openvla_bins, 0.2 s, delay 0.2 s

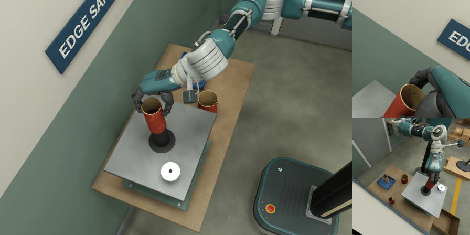R -65 -23 770, -16 62 77, -97 -24 -1, 49, tips 16 12 125, 24 76 125, 6 76 125, -10 43 56, -22 42 51. Base. Camera 1758, -8 -49 -87

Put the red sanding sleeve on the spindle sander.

130 139 147 128 128 128 90 128 128 128 128 128 128 128 128 128 128 128 128 128 128 128 128 128 128
